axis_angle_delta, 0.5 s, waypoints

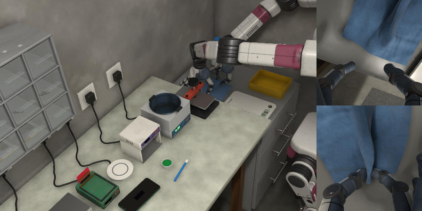R 689 -32 21, 20 -2 -98, 98 -7 20, 0, tips 0 -11 145, 23 85 142, 0 6 147, -23 85 142. L 707 131 61, 0 0 -100, -95 -31 0, 49, tips 0 35 145, 23 -101 130, 0 -32 147, -23 -101 130. Camera -82 1340 1216, 50 -57 -65, -80 -60 -9

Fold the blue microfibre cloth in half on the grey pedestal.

right position: -0.1 0.0 0.3; rotation: -0.07 -1.00 0.00 12.1; thumb: 0.0 1.1 -0.5; index: 0.0 -0.5 0.2; middle: 0.0 -1.6 -0.8; ring: 0.0 -0.5 0.2
left position: -0.4 -1.6 -2.0; rotation: 0.00 0.01 -1.00 16.6; gripper: 3.0; thumb: 0.0 -0.7 0.0; index: 0.0 -0.1 -0.2; middle: 0.0 0.5 0.0; ring: 0.0 -0.1 -0.2
